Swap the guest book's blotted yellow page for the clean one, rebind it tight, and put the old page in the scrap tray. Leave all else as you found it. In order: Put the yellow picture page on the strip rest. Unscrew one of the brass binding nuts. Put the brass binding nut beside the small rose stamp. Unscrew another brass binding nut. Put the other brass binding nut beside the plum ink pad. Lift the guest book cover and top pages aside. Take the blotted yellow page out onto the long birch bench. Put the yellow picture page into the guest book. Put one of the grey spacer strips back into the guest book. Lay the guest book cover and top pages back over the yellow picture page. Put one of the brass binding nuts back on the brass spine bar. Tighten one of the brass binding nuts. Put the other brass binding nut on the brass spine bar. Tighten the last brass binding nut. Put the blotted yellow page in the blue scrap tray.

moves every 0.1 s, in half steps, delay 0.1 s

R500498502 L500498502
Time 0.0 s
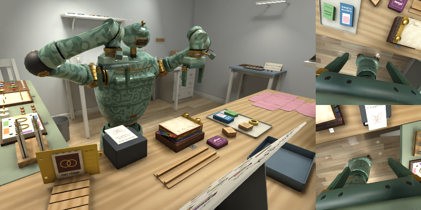C521 R457550430500600500423500436110e393525416 L544553465500600501424500436110e566512533

hold
B501499500
B503498500
R498500500 L498500500 B505496500
B506495500
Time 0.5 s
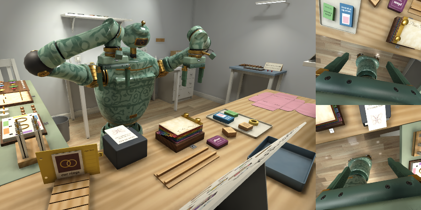C521 R457550429500600500423500436110e393525415 L544553464500600500424500435110e566512532

B507494500
B508493500
B510492500
B511491499
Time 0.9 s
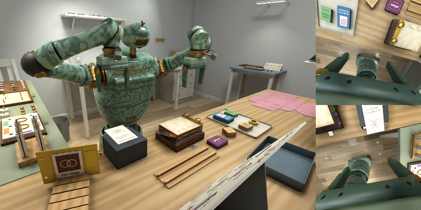C521 R457550424500600500423500436110e393525410 L544553459500600500424500435110e566512527

R500500500 B512490499
B513489500
B514488500
B516488500
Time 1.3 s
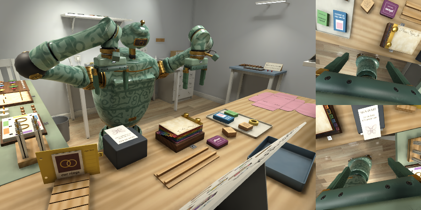C521 R457550418500600500423500436110e393525405 L544553453500600501424500436110e566512521

B517487499
B517486499
B518485500
B518485500
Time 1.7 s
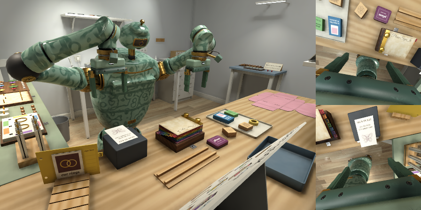C521 R457551408500600500423500436110e393525396 L544553443500600501423500436110e567512512

B519484500
B520484499
B520484499
B520483499
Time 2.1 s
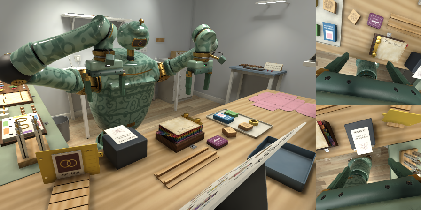C521 R457551396500600500423500436110e393525382 L544553430500600501423500436110e567512498

B521483500
B521483500
B521483499
B521483499
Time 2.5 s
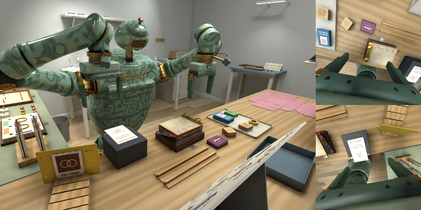C521 R457551384500600500423500436110e393525370 L544553418500600501423500436110e567512486

B521483500
B520483500
B520484500
B520484499
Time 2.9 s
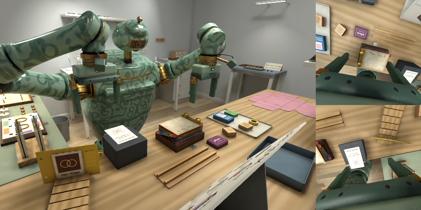C521 R457551372500600500423501436110e393525359 L544553407500600501423500436110e567512474

B519484499
B518485500
B518486500
B517486499
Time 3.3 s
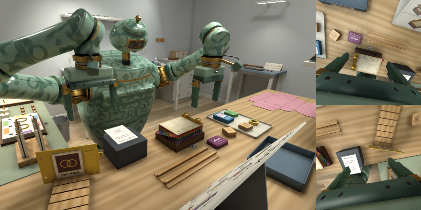C521 R457551363500600500423501436110e392525351 L544553397500600501423500436110e567512466

B516487499
B515488500
B514489500
B513489500
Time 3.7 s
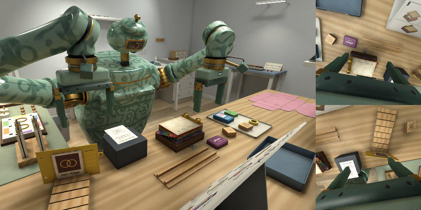C521 R457550353500600500423500436110e393525340 L545553387500600501423500436110e567512455

B511490500
B510491500
B509493499
B508494499
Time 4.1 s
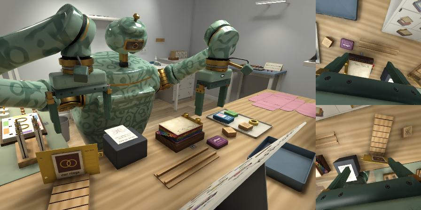C521 R457550347500600500423501437110e392525334 L544553381500600501423500436110e567512449

B507495500
B505496500
B504497500
hold
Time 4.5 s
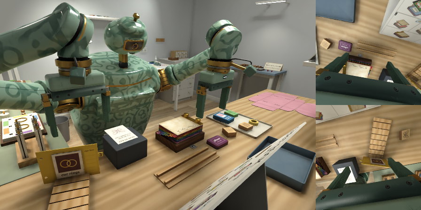C521 R457551344500600500423500437110e392525331 L544553378500600501423500436110e567512446

B501499500
hold
hold
hold
hold
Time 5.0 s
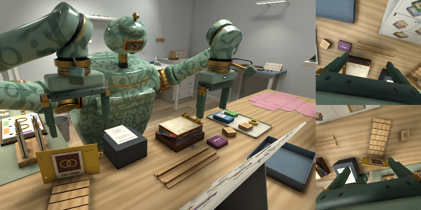C521 R457550344500600500423500437110e392525331 L544553378500600501423500436110e567512445

R500496502 L500496502
R498490502e497488504 L498488502e493486505
R497480504e493476509 L497478504e489472509
R497470504e492466511 L495470503e485464508
R497462504498500500500e492458513 L497464504e483458508
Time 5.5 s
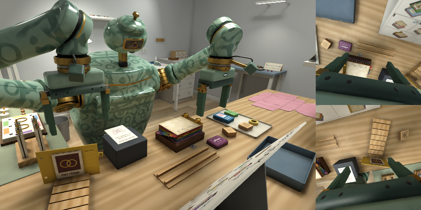C521 R457548344500600500423501437110e392522332 L544551378500600501423500436110e566509446

R498458502e492452515 L500456502498500500500e481454509
R500450502e494450517 L500448502e479452507
R500456502e496456514 L500456502e483460506
R500462502e494460511 L500464502500500498500e485464504
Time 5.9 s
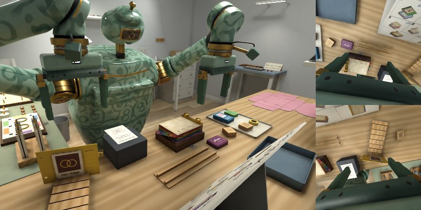C521 R456537344501600500423500437110e390510336 L544540378500600500423500436110e561497448

R500464502e494460511 L498464502e485462504
R498460502e494456513 L498460502e485460504
R498456502e494452515 L500454500e483458504
R500458502e494454513 L500456500e483460504
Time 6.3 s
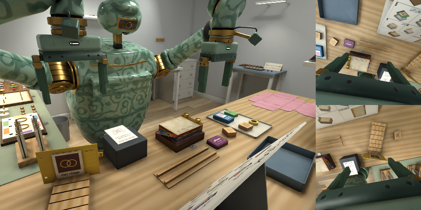C521 R456529344500600500423500437110e389500339 L544531379500600500423500436110e557488449

R500458500500500498500e494456513 L500460502e485462504
R500460500e494456513 L500460500e485462504
R500462502e496454514 L500460500e486462502
R500458502e496450514 L498458502e486462502
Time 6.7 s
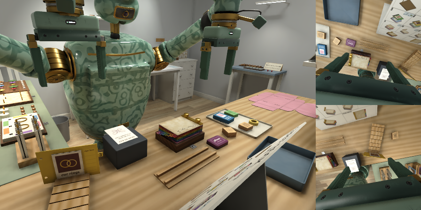C521 R456520345501600500423501437110e388490341 L544522378500600500423500436110e554479449

R500458500e496448516 L500460502e488462502
R500458500e496444518 L500458500e486462502
R500460502e496446518 L500458500e486462502
R500458502e496446518 L500460500e486464502
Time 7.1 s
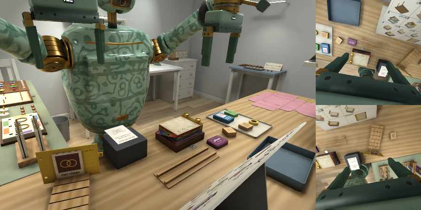C521 R456511344501600500423501437110e387478345 L544513378500600500423500436110e550471450

R500460500e496446516 L500460500e488464500
R500460500e496444518 L500460502e488464500
R500462500e496444518 L500462502e488464500
R500462502e498444518 L500462500e488466500
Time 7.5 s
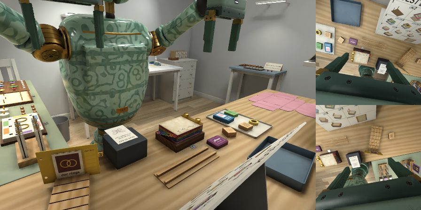C521 R456503344501600500423501436110e387466349 L544505378500600500423500436110e548463450

R500458500e497440520 L500458500e488464498
R498456500e497436522 L500458500e488464498
R500458502500500500500e499432524 L500460500e488464498
R500458502e500426528 L500458500e488464498
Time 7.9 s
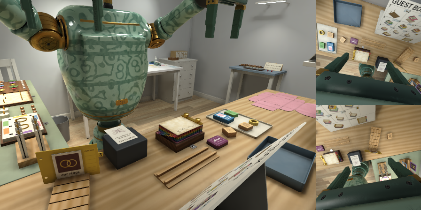C521 R456494344501600500423501436110e386452353 L544496378500600500423500436110e545455449

R500458500e498428528 L500460500e488464498
R498458502498502500500e497440522 L500462500e490466499
R495460505e494454513 L500468500500500502500e492470497
R495468505498500498500e491464507 L500476500e496476497
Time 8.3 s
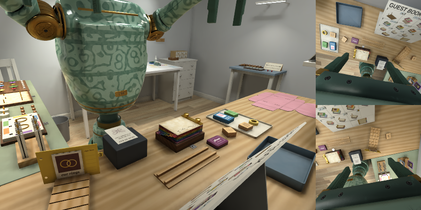C521 R456486344501600500423501437110e386441358 L544489378500600500423500436110e543450449

R495480503e494478503 L500484500500500500500e498486498
R498490502e498490502
hold
L502498500
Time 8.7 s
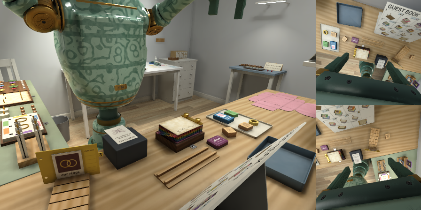C521 R456481345502600499423501437110e385435359 L544485378500600500423500436110e542446449

hold
hold
R496534497494526497460 L496524518500542500460
R493574491491554495460 L491552535502584500460
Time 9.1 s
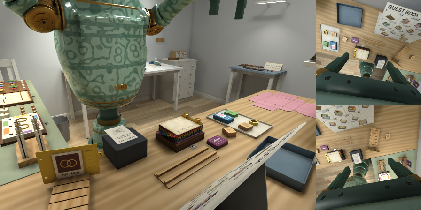C521 R456481345502600499423501437110e385435359 L544485378500600500423500436110e542446449

R491596489489568494460 L494564542502600500460
R489602488488574496460 L494564542500602500460
R488604488488576498460 L492564543500602500463
R488604488486576498475 L492564543500602500500
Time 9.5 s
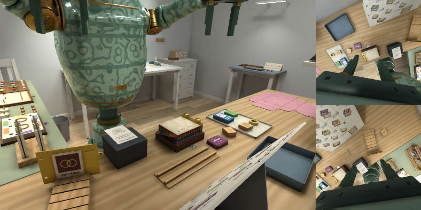C521 R454504342501599489401500486038e382446352 L543500387500600500401500511032e557461458

R487604490486578500500 L490566543502604500500
R487604490486578502500 L490566543502604500500e527582524
R485604490487576504500 L492564541502604500500e522586527
R485604492489576505500 L492566541502604500500e515586524
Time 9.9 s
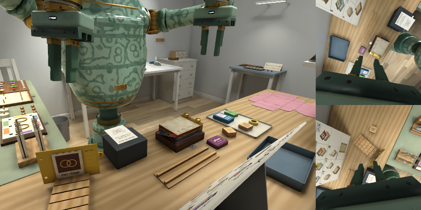C521 R451527340491598481410500543028e388454347 L541515396500600500437500578033e563479464

R485604492489578507500e544566474 L492566543502604500500
R485602494491576509500e546574476 L492564543500602500500
R484596496493570509500 L492564541500602500500e503570535
R486582498493562509500 L492566541502604500500e501564536
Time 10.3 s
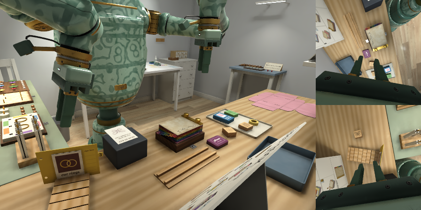C521 R448548338476596483442500582028e396465343 L539527404500600500501500600033e565493469

R492548499495538505500 L490566543502604500500e497564538
R500514500 L490564543500604500500e492564541
L492564543500604500500e490562543
L492564543502604500500e484562544
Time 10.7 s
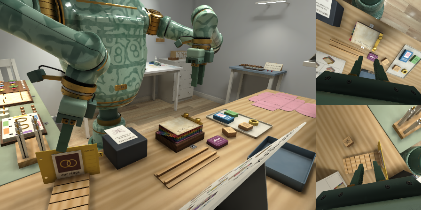C521 R446559337467594489469500595028e401474342 L537544415500600500578500562033e563511480

L492566541502604498500e478564545
L490566541500604500500e477560547
L490566543500604500500e471562550
L492564543500604500500e469556552
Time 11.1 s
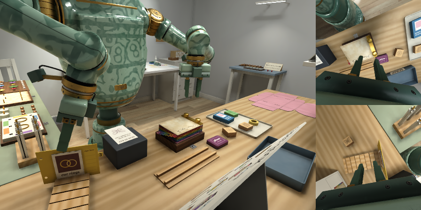C521 R446559337467594489468501595028e401474342 L536557423500600500600500499033e560521488

L492562541502602500500e467548552
L493558537502592498500
L495534522500558500500
R498500500 L497510508
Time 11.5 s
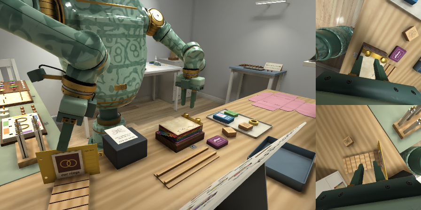C521 R446559337467594489468501595028e401474342 L534571432500600501569500427033e551534500

hold
L500500500
R499500506
R490508525504500501500
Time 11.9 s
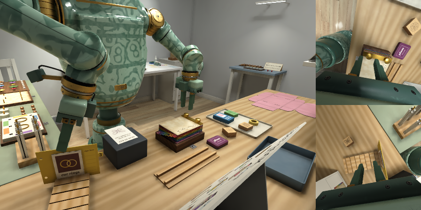C521 R446559337467594489468501595028e401474342 L534572432500600500566500425033e551534501

R482516544506500499500
R478522554506502499500
R479526552506502501500
R485532534
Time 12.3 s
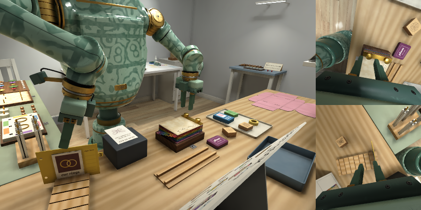C521 R443563347468594492469497595028e398477341 L534572432500600500566500425033e551534501

R494536513502500500500
R499532504
R500524502
R500514502
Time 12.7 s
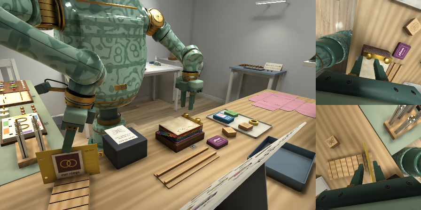C521 R441570350467594494469496595028e400481341 L534572432500600500566500425033e551534501

hold
hold
hold
R500498500500500500472
hold
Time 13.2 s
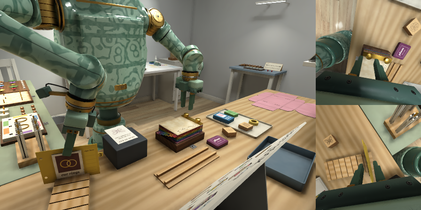C521 R441572350467594494469496595027e400481341 L534572432500600500566500425033e551534501

hold
hold
R500490500
R498474500
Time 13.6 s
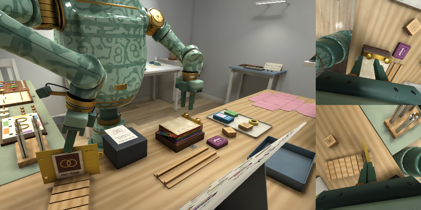C521 R442571350467594494469496595001e400481341 L534572432500600500566500425033e551534501

R502462500500498500500
R508458501498494500500
R522462503494484497500
R544472504489466494500
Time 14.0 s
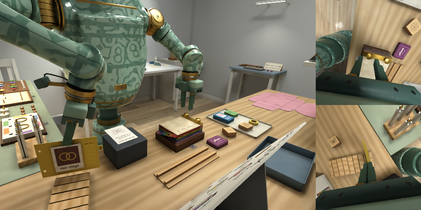C521 R443564350468594491466497594001e400476342 L534572432500600500566500425033e551534501

R560482504487454492500
R572490508487452490500
R572498508488452488500
R562504507489452488500
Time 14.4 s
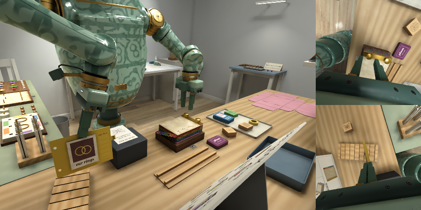C521 R457560351480594473437508577001e411473343 L534572432500600500566500425033e551534500

R559508508490450486500
R563508509490450484500
R567508509492450485500
R569510512494450483500
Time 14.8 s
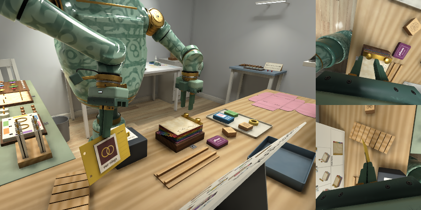C521 R469562352499593463417519552001e415473344 L534572432500600500566500425033e551534500

R571510514495450481500
R571508514497450481500
R569508516496448483500
R569508516499450482500
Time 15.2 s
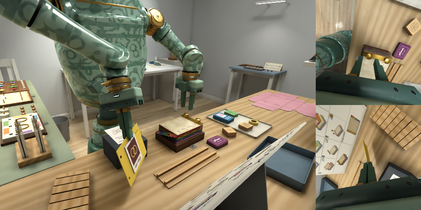C521 R484564355524590464407532517001e419476344 L534572432500600500566500425033e551534500

R568508518500450482500
R569508516502450482500
R568508518505450480500e504518501
R568506520505450480500e506516501
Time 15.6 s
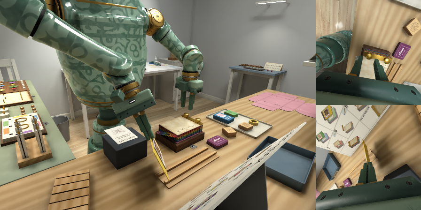C521 R501566359549585480414545477001e420481344 L534572432500600500566500425033e551534501

R566508521506450483500e512526504
R564508521508450485500e525516508
R548504515506462487500e531498510
R523498505503482492500e519494507
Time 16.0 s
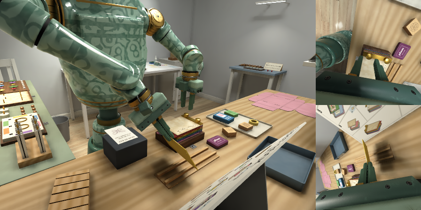C521 R515569363562578504433555450001e425484346 L534572432500600500566500425033e551534500

Re502498500
R498498498
hold
hold
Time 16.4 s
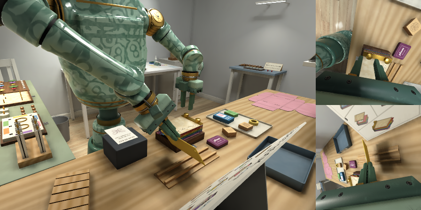C521 R517568364563577508437557448001e426483346 L534572432500600500566500425033e551534500

R499518490500502498500
R500534482
R500536486
R499526496
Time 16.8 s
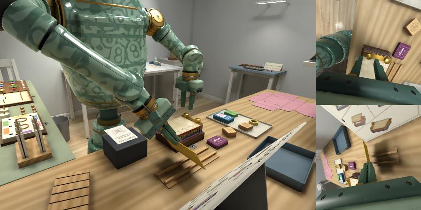C521 R517573361564577507437558448001e426488346 L534572432500600500566500425033e551534500

R498512502
hold
R500502500
hold
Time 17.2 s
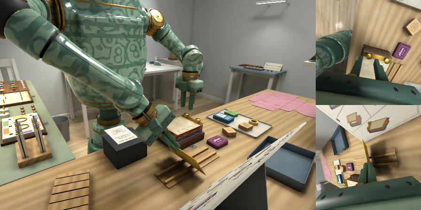C521 R517576361564576507437558448001e426489346 L534572432500600500566500425033e551534500

hold
R500500500500500500525
hold
hold
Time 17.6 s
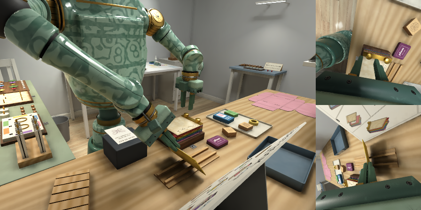C521 R517576361564576508437558449015e426489346 L534572432500600500566500425033e551534500

hold
R498502500
R489516490
R476532481
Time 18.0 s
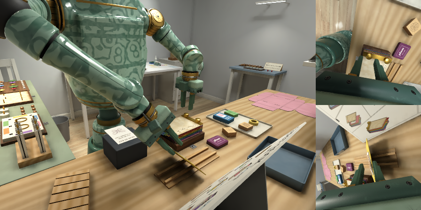C521 R517577361564577508437558449026e426490346 L534572432500600500566500425033e551534500

R473546478
R476552483
R482548487
R487540490
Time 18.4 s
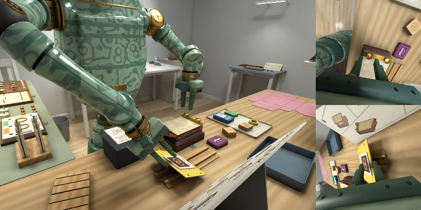C521 R511587356564577508437558449026e423497346 L534572432500600500566500425033e551534500

R491526493
R491514493
R487502490
R487490492
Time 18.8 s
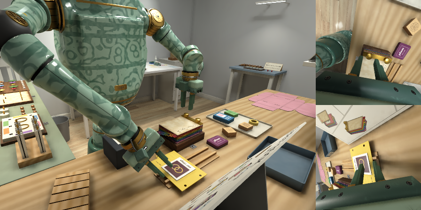C521 R509592354564577508437558448026e422499347 L534572432500600500566500425033e551534500

R492472503502500500500
R497460520506498499500
R509458554513492496500
R521458584517488492500
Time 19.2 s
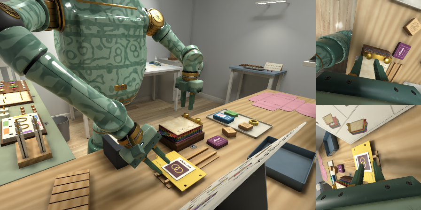C521 R508586357564576511438560450026e421494345 L534572432500600500566500425033e551534500

R526458601519486491500
R526458605521486491500
R526458605523486491500
R526462603525486493500
